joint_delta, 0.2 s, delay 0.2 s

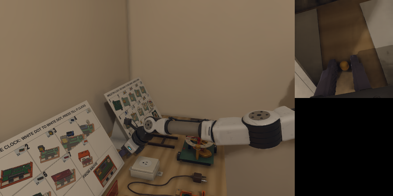R joints -37 74 90 47 -56 -39 148, 1046 167 816, 69 10 -71, 14 -99 -1, 23. Torso joints 665. Base. Camera 570 791 1305, 45 -84 -29, -88 -47 -2

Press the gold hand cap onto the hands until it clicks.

R502501499498499499501484
